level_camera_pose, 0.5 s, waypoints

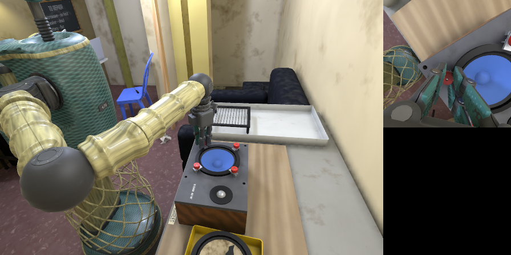R 3 518 673, -1 100 0, 50 0 -87, 15. Base. Camera 1551, -5 56 83, 100 8 0
R501629418499600500550500413015 B500500500

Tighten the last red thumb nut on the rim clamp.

R501629418499600499453499412000
